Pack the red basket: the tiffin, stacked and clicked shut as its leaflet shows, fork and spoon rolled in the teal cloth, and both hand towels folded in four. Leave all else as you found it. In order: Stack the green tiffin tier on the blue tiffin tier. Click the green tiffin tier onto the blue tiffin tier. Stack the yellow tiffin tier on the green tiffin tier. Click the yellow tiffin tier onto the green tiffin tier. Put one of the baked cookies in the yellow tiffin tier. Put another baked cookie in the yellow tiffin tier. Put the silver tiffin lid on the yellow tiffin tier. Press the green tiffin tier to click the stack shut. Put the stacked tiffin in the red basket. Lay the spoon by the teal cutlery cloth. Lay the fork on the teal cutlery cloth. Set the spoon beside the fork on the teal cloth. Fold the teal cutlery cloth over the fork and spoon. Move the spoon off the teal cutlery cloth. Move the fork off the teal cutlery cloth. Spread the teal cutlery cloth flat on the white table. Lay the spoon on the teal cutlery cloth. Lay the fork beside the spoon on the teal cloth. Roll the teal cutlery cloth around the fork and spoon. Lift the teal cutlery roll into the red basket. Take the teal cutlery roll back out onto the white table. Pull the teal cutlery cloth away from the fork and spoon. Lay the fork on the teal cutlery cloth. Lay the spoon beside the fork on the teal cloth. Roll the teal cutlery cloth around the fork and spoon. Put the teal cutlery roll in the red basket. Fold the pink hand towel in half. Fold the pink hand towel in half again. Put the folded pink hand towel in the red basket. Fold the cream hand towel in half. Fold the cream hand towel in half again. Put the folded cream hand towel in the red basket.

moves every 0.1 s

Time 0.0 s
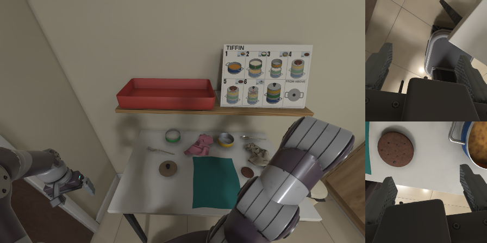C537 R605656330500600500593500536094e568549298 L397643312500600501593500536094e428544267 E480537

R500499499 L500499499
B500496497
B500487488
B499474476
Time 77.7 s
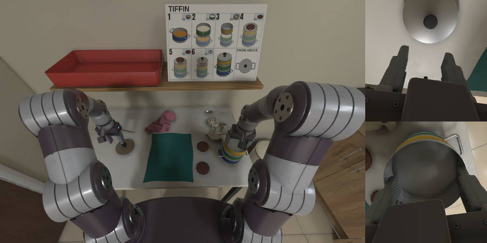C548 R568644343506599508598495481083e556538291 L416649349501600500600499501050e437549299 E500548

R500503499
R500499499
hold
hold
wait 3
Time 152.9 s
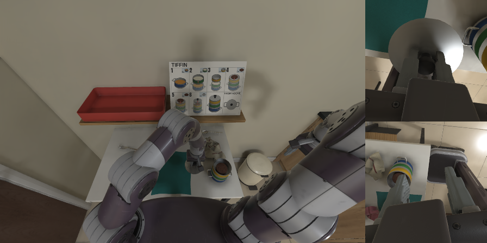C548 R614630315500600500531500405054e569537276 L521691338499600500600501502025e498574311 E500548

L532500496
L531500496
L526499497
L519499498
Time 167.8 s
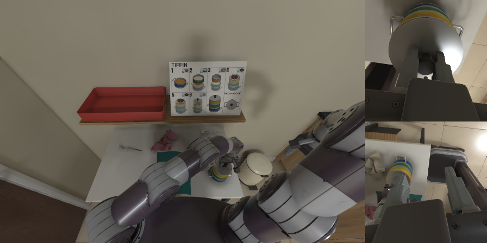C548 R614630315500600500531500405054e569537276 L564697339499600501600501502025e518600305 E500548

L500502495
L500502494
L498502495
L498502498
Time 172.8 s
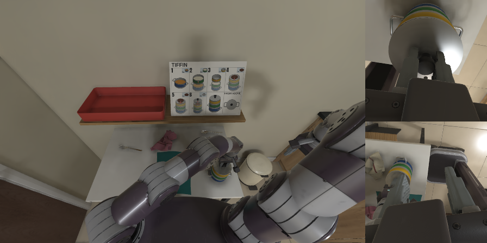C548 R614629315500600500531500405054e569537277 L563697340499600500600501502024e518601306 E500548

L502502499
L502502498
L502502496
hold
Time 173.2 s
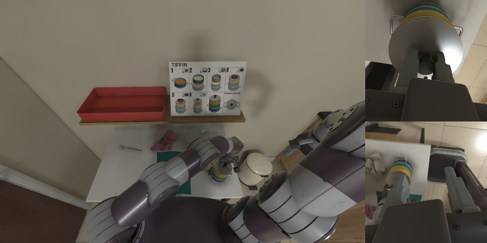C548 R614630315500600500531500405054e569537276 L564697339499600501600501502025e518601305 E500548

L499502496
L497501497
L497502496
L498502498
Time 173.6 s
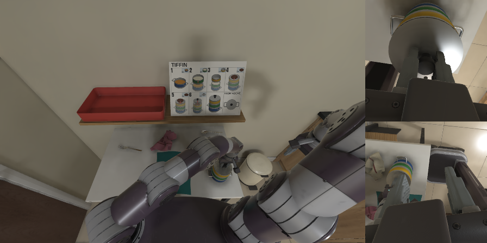C548 R614630315500600500531500405054e568537276 L564697338500600501600500503025e518600305 E500548

L498503498
hold
L498503498
hold
L497502498
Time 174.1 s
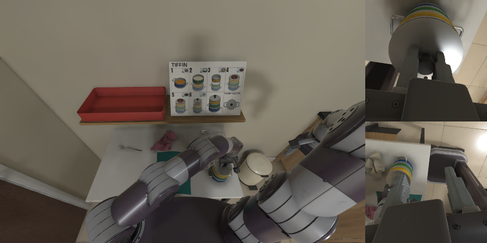C548 R614630315500600500531500405054e569537276 L564697339500600500600500502025e518600305 E500548

L496502496
L495502496
L494503496
L493503497
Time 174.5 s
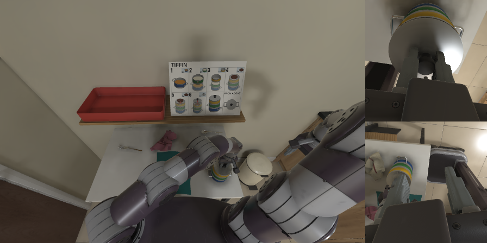C548 R614630315500600500531500405054e568537276 L563697338501600501600499502025e517599305 E500548

L493503496499501501500
hold
L496503497500501501500
hold
hold
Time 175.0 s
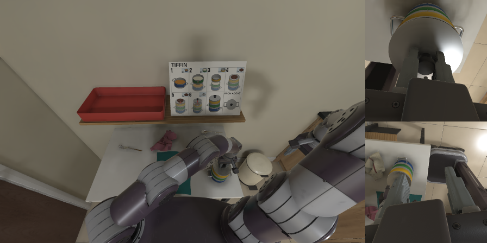C548 R614630315500600500531500405054e568537276 L562697338500600501600500501025e517598305 E500548

L497504498500499501500
L497507498
L496510498
L496512498
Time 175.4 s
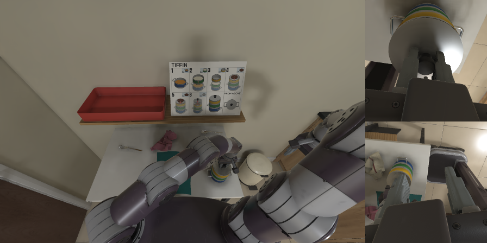C548 R614630315500600500531500405054e569537277 L563697339501600501600499502025e518599306 E500548

L496514498
L496514498
L496514498
hold
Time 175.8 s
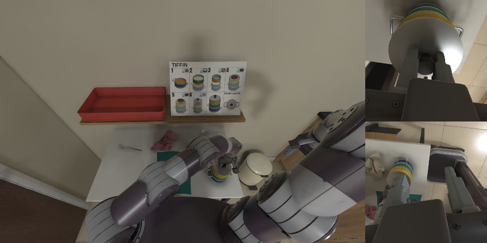C548 R614630315500600500531500405054e569537277 L563697339501600501600499502024e518600306 E500548

L496515498
hold
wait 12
L498505499
L496508498
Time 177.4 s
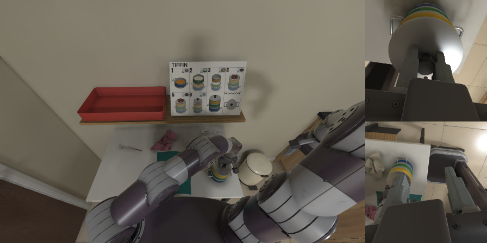C548 R614630315500600500531500405054e569537277 L563697339501600501600499502024e518599306 E500548

L496507498
L496505498
L496504498
L496502498
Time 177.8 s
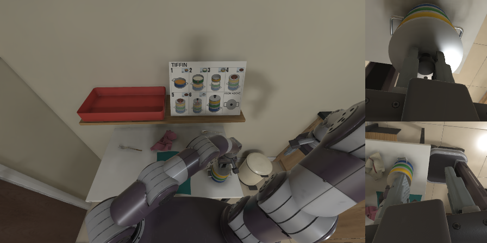C548 R614629315500600500531500405054e568537276 L562697338501600501600499502024e517599305 E500548

L496500498
L496499498
L497498498
L498496498
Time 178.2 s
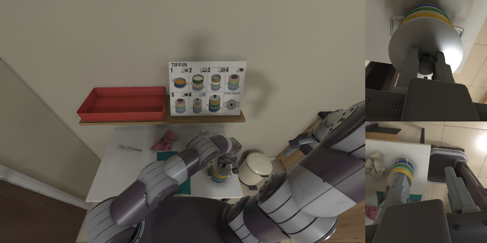C548 R614629315500600500531500405054e568537276 L562697338500600501600500502025e517598305 E500548

hold
L499495499
L499496499
hold
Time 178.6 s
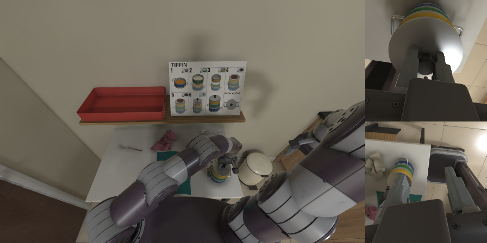C548 R614629314500600500531500405054e568536276 L562696338500600500600500502025e517597305 E500548

L499496499
hold
hold
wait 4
L499496499
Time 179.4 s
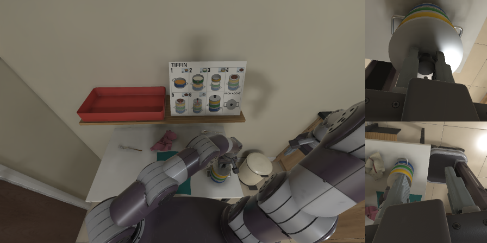C548 R614630314500600500531500405054e568537276 L562696338499600500600501502024e517597305 E500548

L499494499
L499493499
L499494499
L499495499
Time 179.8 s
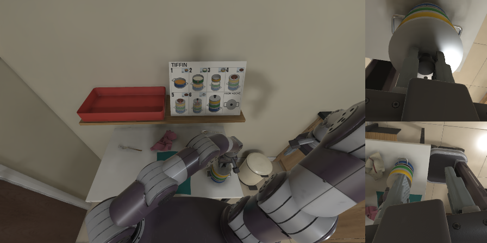C548 R614630314500600500531500405054e568537276 L562694338499600500600501502025e517596305 E500548

hold
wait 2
L499498499
L499499499
L499500499
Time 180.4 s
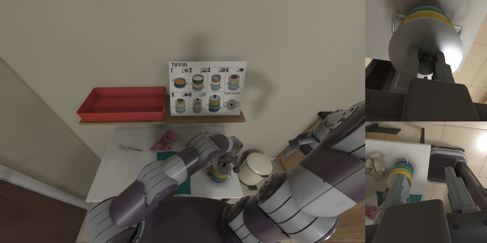C548 R614630314500600500531500405054e568537276 L562694338499600500600501502024e517596305 E500548

L499500499
L499500499
L499501499
L499501499
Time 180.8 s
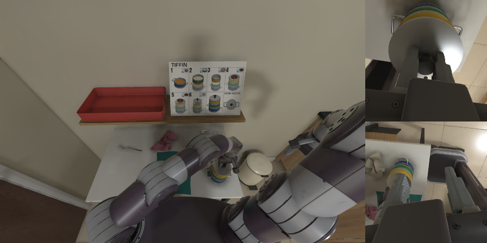C548 R614630314500600500531500405054e568537276 L562695338499600500600501502025e517597305 E500548

L499500499
L499500499
L499500499
L498500499
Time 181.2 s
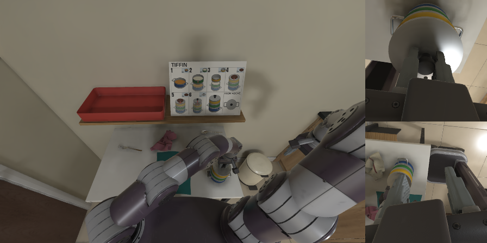C548 R614630314500600500531500405054e568537276 L562696338499600500600501502025e517598305 E500548

hold
L499499499
L499500499
L499501499
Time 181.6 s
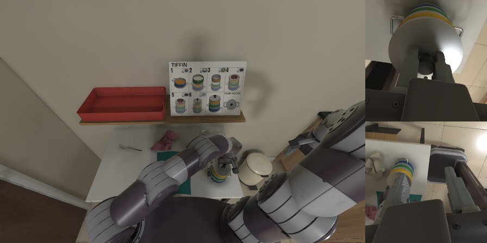C548 R614630315500600500531500405054e568537276 L562697338500600500600500502025e517598305 E500548

L499502499
L499503499
L499498499
hold
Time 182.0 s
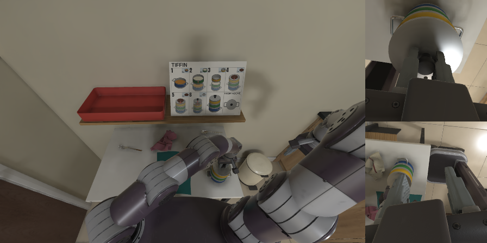C548 R614630315500600500531500405054e568537276 L562697338500600500600500502025e517598305 E500548

hold
hold
hold
hold
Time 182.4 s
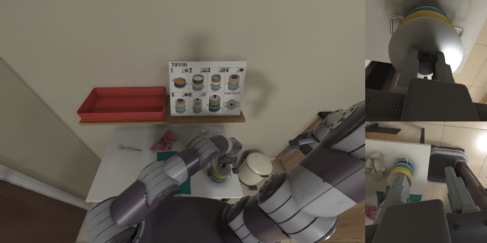C548 R614630315500600500531500405054e568537276 L562697338500600500600500502025e517598305 E500548

L499499499500500500510
L499499499500500500508
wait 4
L499501499
L499503499
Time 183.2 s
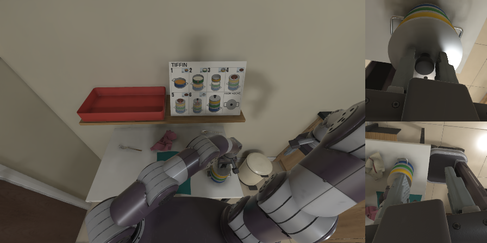C548 R614630315500600500531500405054e568537276 L562697338500600500600500502033e517598305 E500548

L498506499
L498507499
hold
hold
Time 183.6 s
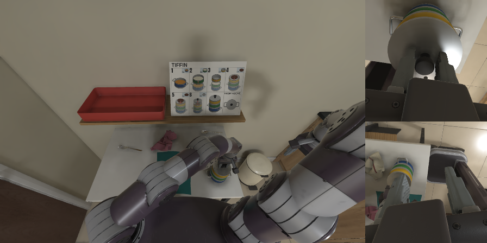C548 R614630315500600500531500405054e569537277 L563697339500600501600500502032e518599306 E500548

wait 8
L497508498
L497509498
L497510498
L498510499
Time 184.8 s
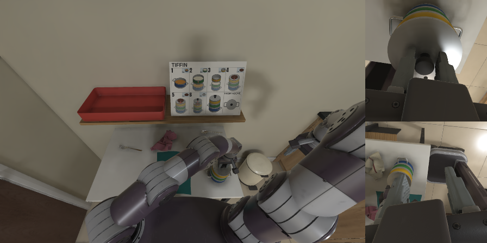C548 R614629315500600500531500405054e569537277 L563697339500600501600500502032e518599306 E500548

L498510499
L498511499
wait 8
L498512499
L498513499
L498514499
L498515499
hold
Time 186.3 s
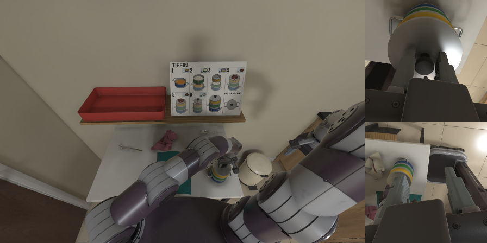C548 R615629315500600500531500405054e570537278 L563697339500600501600500502032e518600306 E500548

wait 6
L497516499
hold
hold
hold
hold
L497516498
L496517498
hold
L495517498
hold
hold
hold
L494518497
hold
hold
